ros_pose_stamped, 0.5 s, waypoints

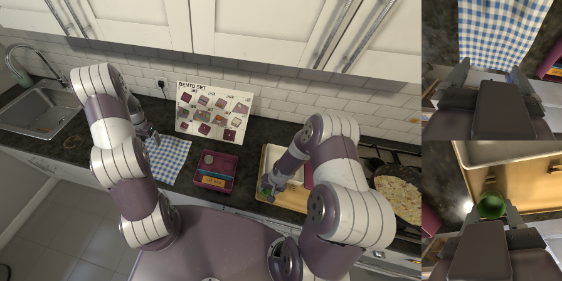R 349 -171 39, 0 0 -100, 0 -100 0, 58. L 394 426 167, 0 0 -100, 0 -100 0, 94. Base. Camera 13 20 828, 57 15 -81, 25 -97 0
right_pose: {position: {x: 0.3494, y: -0.1707, z: 0.0394}, orientation: {x: -1.000, y: -0.002, z: -0.002, w: 0.000}}
right_gripper: {position: 0.0575}
left_pose: {position: {x: 0.3945, y: 0.4262, z: 0.1673}, orientation: {x: 1.000, y: 0.000, z: -0.001, w: 0.001}}
left_gripper: {position: 0.0940}
base: {forward: 0.0000, left: 0.0000, turn_left: 0.000}

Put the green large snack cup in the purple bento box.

right_pose: {position: {x: 0.3590, y: -0.1480, z: 0.0878}, orientation: {x: -0.999, y: 0.033, z: -0.002, w: 0.000}}
right_gripper: {position: 0.0550}
left_pose: {position: {x: 0.3945, y: 0.4258, z: 0.1674}, orientation: {x: 1.000, y: 0.000, z: 0.000, w: 0.000}}
